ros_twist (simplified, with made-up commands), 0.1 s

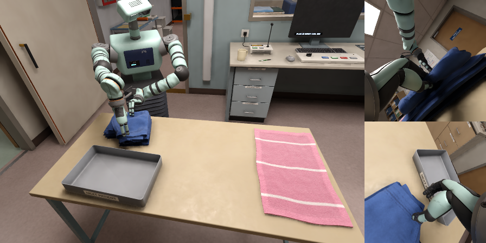R 724 -146 111, -34 3 -94, 94 -8 -34, 53, tips 12 6 104, 17 72 105, 3 72 105. L 547 -118 58, 83 -25 -50, -48 14 -86, 2, tips 12 -30 105, 18 -44 106, 3 -44 107. Base. Camera 1466 -75 653, -77 20 -60, 28 96 -5

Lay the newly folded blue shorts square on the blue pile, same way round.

right_twist: {linear: {x: -0.001, y: -0.009, z: -0.051}, angular: {x: 0.01, y: -0.05, z: 0.04}}
right_gripper: {position: 0.053}
right_thumb: {thumb_x: 0.000, thumb_y: 0.000, thumb_z: 0.000}
right_index: {index_x: 0.000, index_y: 0.000, index_z: 0.000}
right_middle: {middle_x: 0.000, middle_y: 0.000, middle_z: 0.000}
left_twist: {linear: {x: -0.003, y: -0.001, z: -0.002}, angular: {x: 0.00, y: 0.00, z: 0.00}}
left_gripper: {position: 0.000}
left_thumb: {thumb_x: 0.000, thumb_y: 0.000, thumb_z: 0.000}
left_index: {index_x: 0.000, index_y: 0.000, index_z: 0.000}
left_middle: {middle_x: 0.000, middle_y: 0.000, middle_z: 0.000}
cmd_vel: {linear: {x: 0.000, y: 0.000}, angular: {z: 0.00}}
